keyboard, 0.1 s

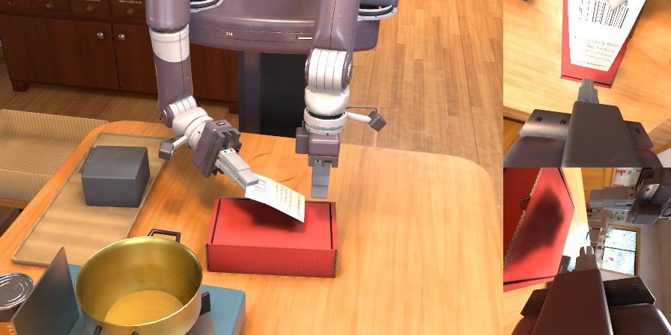R -9 641 911, 61 24 -75, 34 -94 -2, 0. L 115 651 895, -2 100 -8, 8 8 99, 0. Base. Camera 789, 0 56 83, 100 1 0

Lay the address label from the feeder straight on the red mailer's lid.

R> a1 f8 x1 L> a7 f7
